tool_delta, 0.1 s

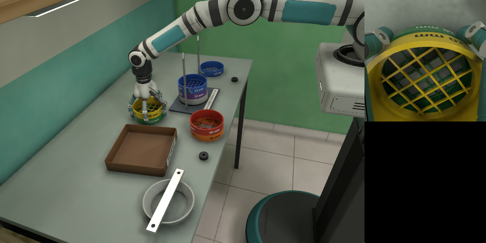R -181 641 910, 0 100 0, -94 0 34, 121, tips 0 -70 147, 66 -23 146, 41 55 147, -40 54 147, -64 -22 147. Camera 671, -4 61 79, 100 6 0

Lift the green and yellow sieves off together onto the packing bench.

R500500499500500500485t500527498i455512493m475465493r524466493l543513492
